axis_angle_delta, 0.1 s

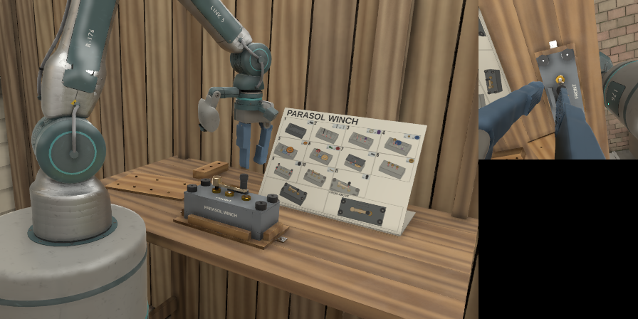R 424 -117 176, 0 0 -100, -96 29 0, 27. Base. Camera -322 -802 465, 70 66 -27, 70 -72 4

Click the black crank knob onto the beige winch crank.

position: 0.2 1.3 3.3; gripper: 6.7
base: 0.0 0.0 0.0
